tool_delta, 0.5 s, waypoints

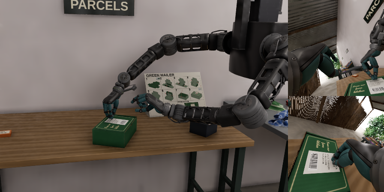R -165 494 1446, -3 99 -14, -63 -13 -76, 0, tips 16 43 124, 24 50 125, 7 49 124, -10 43 55. L -31 388 1307, -89 40 21, 43 90 10, 19, tips 15 -23 124, 15 -70 125, 6 -44 74, -10 -41 66. Base. Camera 597, 1 25 97, 100 -3 0

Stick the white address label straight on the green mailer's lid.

R514527519500500500500t500502499i499498499m500499500r500499504 L499500500500500500501t500500500i500500500m500500500r500500500 B500500500
